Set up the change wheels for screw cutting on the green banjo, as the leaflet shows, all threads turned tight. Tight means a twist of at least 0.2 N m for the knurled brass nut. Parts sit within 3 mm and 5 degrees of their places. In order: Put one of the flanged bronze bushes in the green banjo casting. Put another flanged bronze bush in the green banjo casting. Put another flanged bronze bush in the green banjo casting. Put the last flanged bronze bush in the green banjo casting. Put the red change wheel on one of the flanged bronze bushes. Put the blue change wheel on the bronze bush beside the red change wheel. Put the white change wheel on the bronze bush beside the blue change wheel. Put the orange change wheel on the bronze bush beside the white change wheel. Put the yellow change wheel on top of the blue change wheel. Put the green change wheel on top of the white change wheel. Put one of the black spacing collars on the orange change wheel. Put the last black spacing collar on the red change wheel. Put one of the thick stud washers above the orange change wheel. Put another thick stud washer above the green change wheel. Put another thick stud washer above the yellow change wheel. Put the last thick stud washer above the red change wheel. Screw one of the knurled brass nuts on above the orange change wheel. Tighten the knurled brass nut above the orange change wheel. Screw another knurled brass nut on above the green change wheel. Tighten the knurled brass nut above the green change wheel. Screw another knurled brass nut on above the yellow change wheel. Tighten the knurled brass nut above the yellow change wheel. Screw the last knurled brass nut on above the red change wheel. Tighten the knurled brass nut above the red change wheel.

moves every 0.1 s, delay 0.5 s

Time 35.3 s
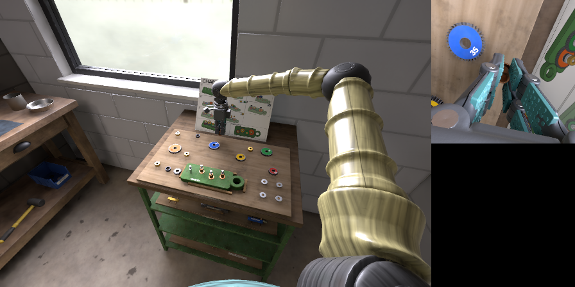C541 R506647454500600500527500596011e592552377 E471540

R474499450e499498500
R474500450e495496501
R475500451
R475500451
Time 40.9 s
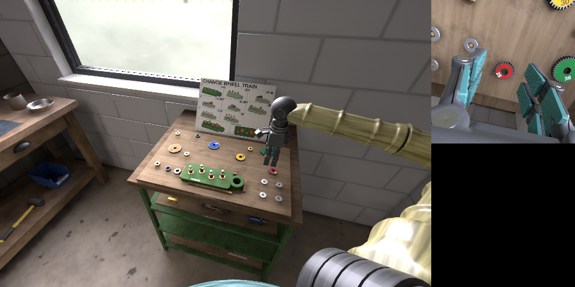C541 R562645395499600500527500596055e660589322 E471540

hold
R499509500
R499518500
R499520500
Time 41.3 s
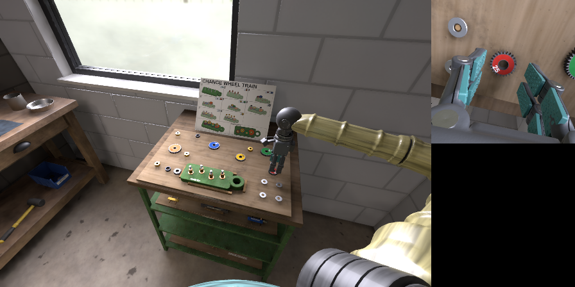C541 R566654395500600500527500596055e660590320 E471540

R499516500
R499509499
hold
hold
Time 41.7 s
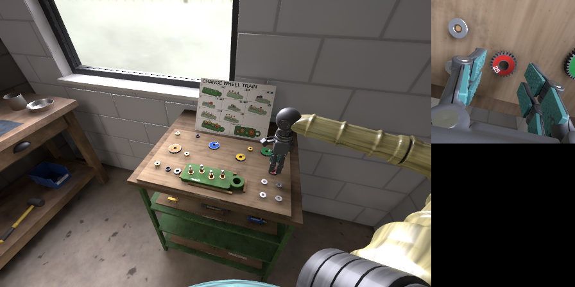C541 R566657395500600500527500596055e660590321 E471540

hold
R500499500500500500460
R500499500500500500460
R499499500500500500460
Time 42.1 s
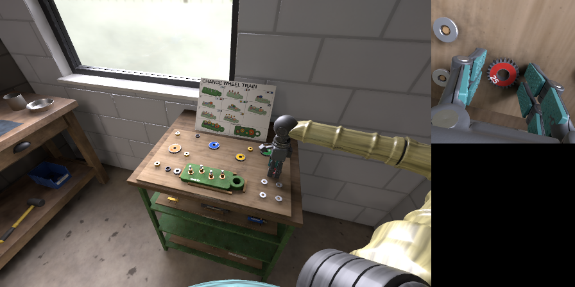C541 R566662395500600500527500596055e660589321 E471540

R499500499500500500463
R500498499
R500490499
R499479500
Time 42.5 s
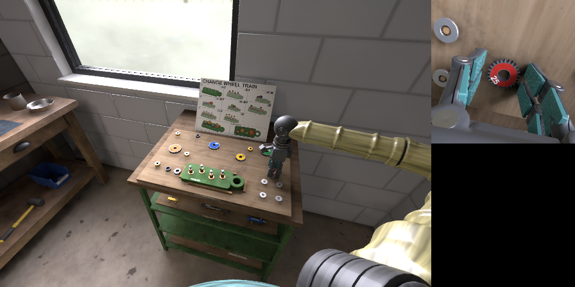C541 R566662395500600500527500596045e660589321 E471540

R496468499
R492460499
R482463498500500499500
R470471498
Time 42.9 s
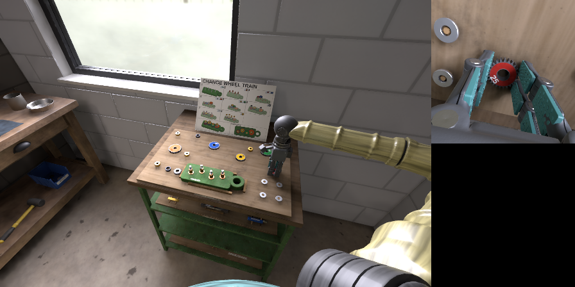C541 R566660395500600500527500596036e660590321 E471540

R458482498
R450492497
R446497495
R446499495
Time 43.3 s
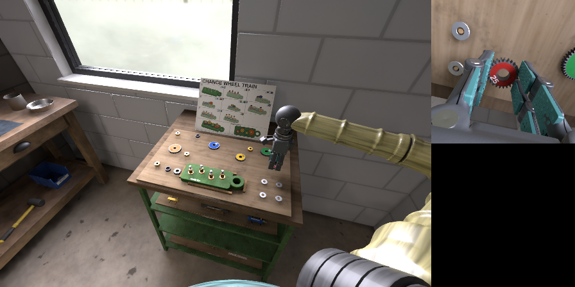C541 R562646395500600500527500596036e659588323 E471540

R447499496e462465537
R447500497e460470536
R447500497
R447500496
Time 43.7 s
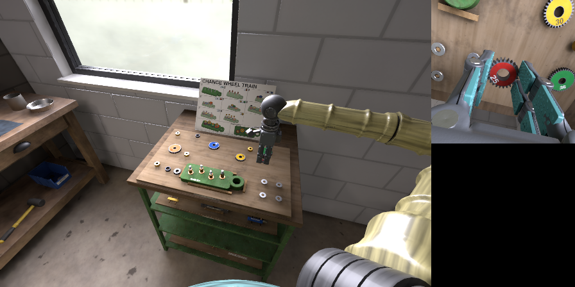C541 R545641393501600500527500596036e647570339 E471540

R446499496
R446499497
R447499497
R447499496
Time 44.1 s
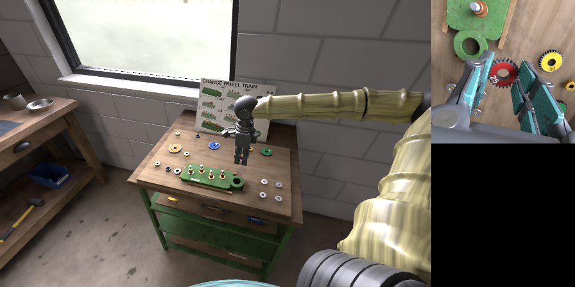C541 R522641392501600500527500596036e629555355 E471540

R449500497
R453501497e456494517
R465506498
R477510499
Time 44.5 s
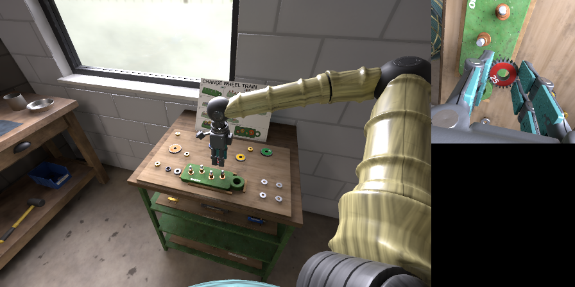C541 R496641390501600500527500596036e607545368 E471540

R489508500
R497502500
hold
hold
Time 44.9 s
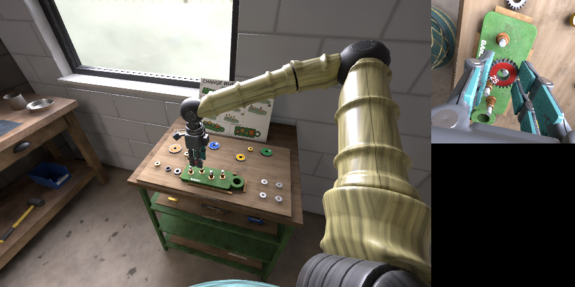C541 R476642389501600500527500596036e587541376 E471540

hold
hold
R500500500
hold
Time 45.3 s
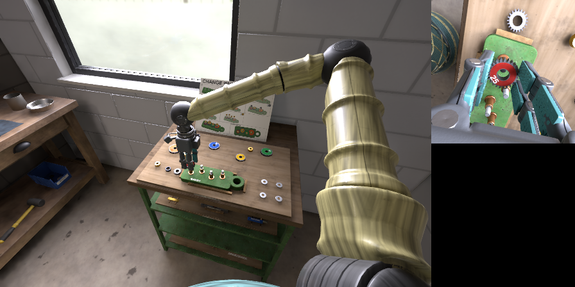C541 R473644389500600500527500596036e584542377 E471540

hold
R500508500
R500515500
R500515499
R500510499
R500508499
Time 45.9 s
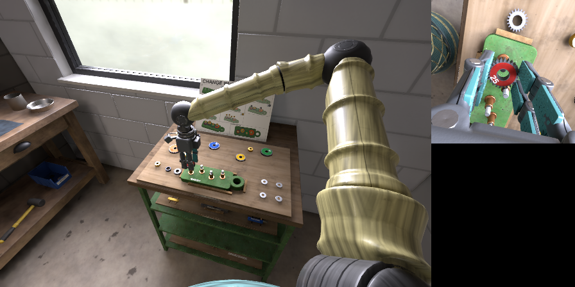C541 R473644389500600500527500596036e584542377 E471540

R500510500
R500516500
R500517500
R500508500
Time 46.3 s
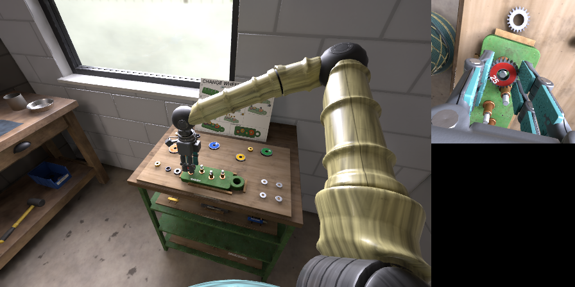C541 R474650389500600500527500596036e583544378 E471540

hold
hold
R500502499500500500534
hold
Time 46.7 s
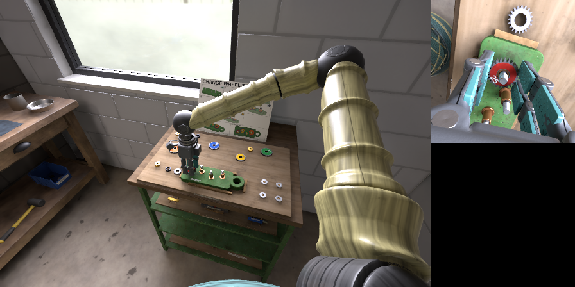C541 R474655389500600500527500596036e581546379 E471540

hold
hold
hold
hold
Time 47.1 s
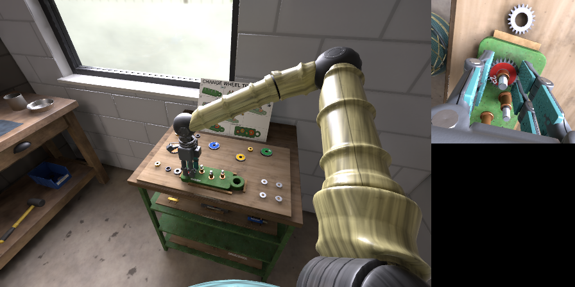C541 R473656389500600500527500596037e581546379 E471540

R500493500
R500481500
R500471501
R502468504
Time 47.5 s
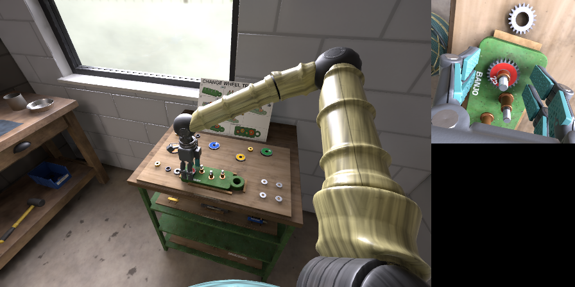C541 R474656389500600500527500596071e581546379 E471540

R506473514500499500500e513495494
R512484526
R518494536500498499500
R521498544500497499500
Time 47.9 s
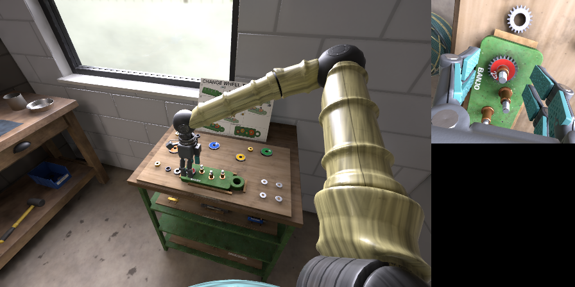C541 R474647390500600500527500596071e583543378 E471540

R522499547500497500500
R523500548500498500500
R524500549500498500500
R524501549501497500500
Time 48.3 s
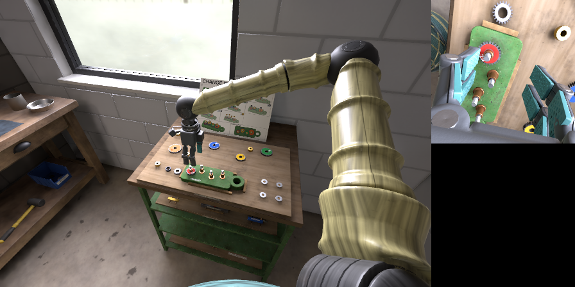C541 R480641402500600500525500597071e589542375 E471540

R522507545501497500500
R518516538501498500500
R513524528501498499500
R507530516
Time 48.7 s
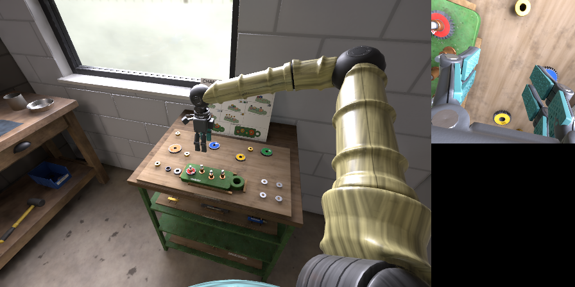C541 R490641424500600499521501598071e593546375 E471540

R502525506501499500500
R500511501
hold
R499499498
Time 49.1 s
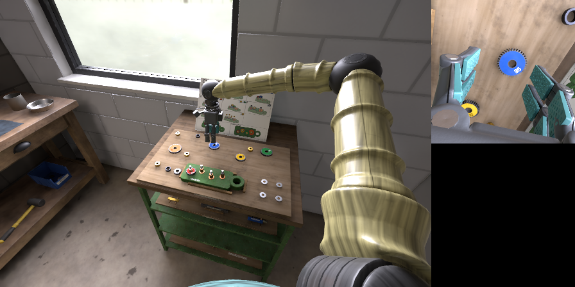C541 R498649439500600499518501598071e592551376 E471540

hold
hold
R500510500e499507502
R500519499e498511503
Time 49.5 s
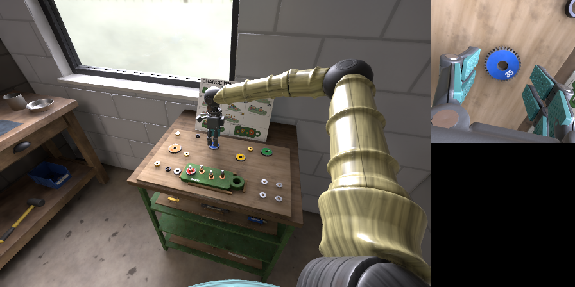C541 R498654440500600500517500599071e591553377 E471540

R500521500
R499517500
R499509499
hold
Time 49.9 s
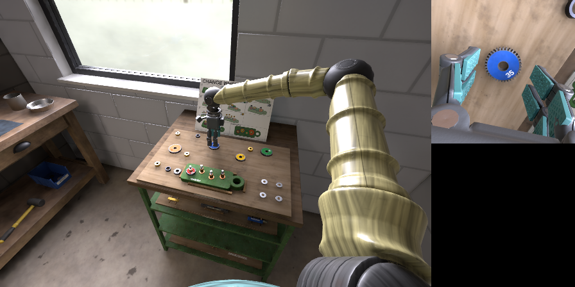C541 R498657440500600500517500599071e591554378 E471540

hold
hold
R500500500500500500460
R500499499500500500460
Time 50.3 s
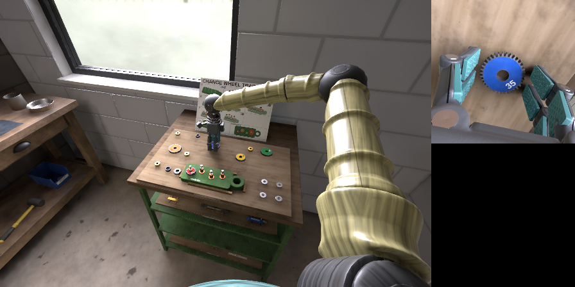C541 R498663440500600500517500599071e590557379 E471540

R499499499500500500460
R499499499500500500460
R499498500500500500490
R500490500500500500490
R500480499500500500490
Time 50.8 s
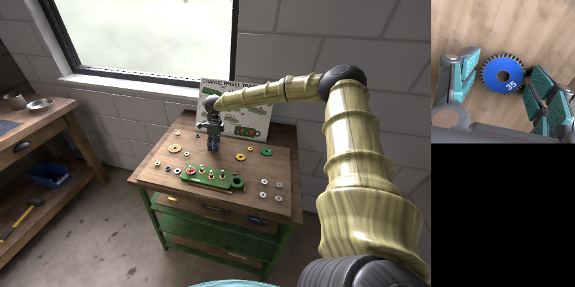C541 R498663440500600500517500599063e590557379 E471540

R499469497
R498463494
R496464487500501499500
R494470479
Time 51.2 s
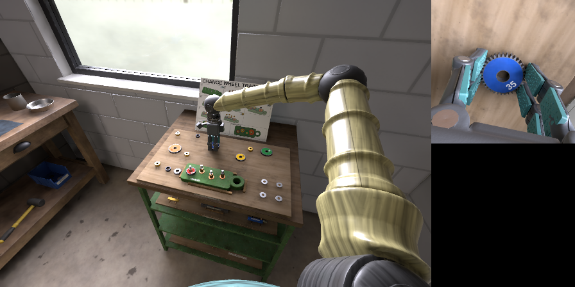C541 R498662440500600500517500599054e590557378 E471540

R491480467500501500500
R488489458
R487495453
R487498453499501500500
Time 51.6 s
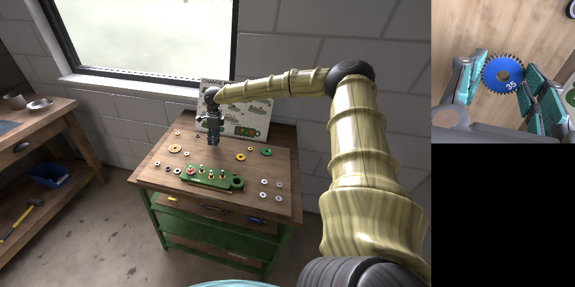C541 R498649438500600500517500599054e593551376 E471540

R487500452e503498498
R487500452499501500500
R488500454499501500500
R488501459
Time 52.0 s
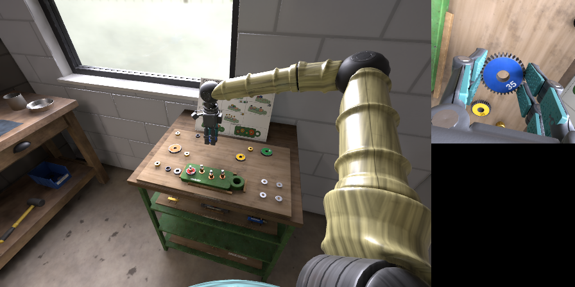C541 R494642423500600501519499598054e597546373 E471540

R491506469
R494510480499501500500
R497508490
R499502497500500500500
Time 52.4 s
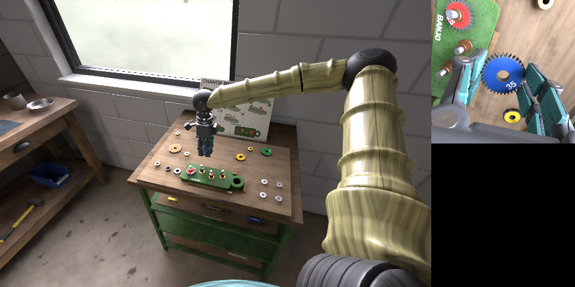C541 R488642400500600501520499598054e598544372 E471540

hold
hold
hold
hold
